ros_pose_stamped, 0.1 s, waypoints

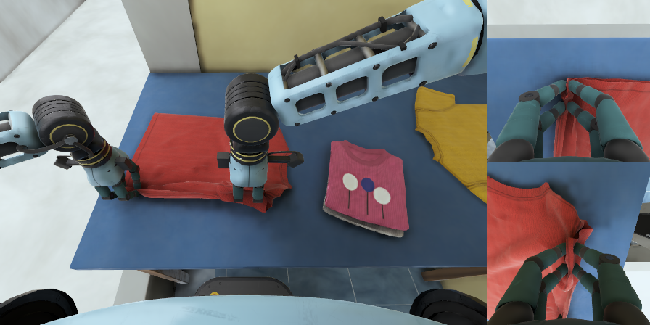R 327 -7 74, 1 0 -100, -100 1 -1, 0, tips 18 -5 132, 19 11 132, -19 9 133, -19 -7 132. L 356 281 19, 0 0 -100, 100 0 0, 0, tips 19 6 132, 19 -10 132, -19 -11 131, -19 4 131. Base. Head 0 56. Camera 124 1 478, 56 0 -83, 0 -100 0
right_pose: {position: {x: 0.3274, y: -0.0073, z: 0.0735}, orientation: {x: -0.705, y: 0.710, z: -0.002, w: 0.003}}
right_gripper: {position: 0.0002}
right_thumb: {thumb_x: 0.0184, thumb_y: -0.0055, thumb_z: 0.1319}
right_index: {index_x: 0.0186, index_y: 0.0109, index_z: 0.1321}
right_middle: {middle_x: -0.0186, middle_y: 0.0092, middle_z: 0.1327}
right_ring: {ring_x: -0.0186, ring_y: -0.0073, ring_z: 0.1325}
left_pose: {position: {x: 0.3558, y: 0.2808, z: 0.0187}, orientation: {x: -0.709, y: -0.705, z: 0.001, w: 0.000}}
left_gripper: {position: 0.0000}
left_thumb: {thumb_x: 0.0187, thumb_y: 0.0057, thumb_z: 0.1316}
left_index: {index_x: 0.0186, index_y: -0.0100, index_z: 0.1323}
left_middle: {middle_x: -0.0186, middle_y: -0.0111, middle_z: 0.1310}
left_ring: {ring_x: -0.0186, ring_y: 0.0040, ring_z: 0.1315}
base: {forward: 0.0000, left: 0.0000, turn_left: 0.000}
head: {pan: 0.000, tilt: 0.978}

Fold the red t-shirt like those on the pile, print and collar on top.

right_pose: {position: {x: 0.3251, y: -0.0076, z: 0.0746}, orientation: {x: -0.707, y: 0.707, z: 0.004, w: -0.002}}
right_gripper: {position: 0.0000}
right_thumb: {thumb_x: 0.0185, thumb_y: 0.0244, thumb_z: 0.1110}
right_index: {index_x: 0.0186, index_y: -0.0317, index_z: 0.0992}
right_middle: {middle_x: -0.0186, middle_y: -0.0341, middle_z: 0.0969}
right_ring: {ring_x: -0.0186, ring_y: 0.0344, ring_z: 0.0976}
left_pose: {position: {x: 0.3560, y: 0.2807, z: 0.0188}, orientation: {x: -0.707, y: -0.707, z: 0.004, w: -0.002}}
left_gripper: {position: 0.0007}
left_thumb: {thumb_x: 0.0187, thumb_y: -0.0240, thumb_z: 0.1108}
left_index: {index_x: 0.0186, index_y: 0.0327, index_z: 0.0984}
left_middle: {middle_x: -0.0186, middle_y: 0.0285, middle_z: 0.1011}
left_ring: {ring_x: -0.0186, ring_y: -0.0338, ring_z: 0.0986}
base: {forward: -0.0001, left: -0.0008, turn_left: 0.000}
head: {pan: -0.004, tilt: 0.977}
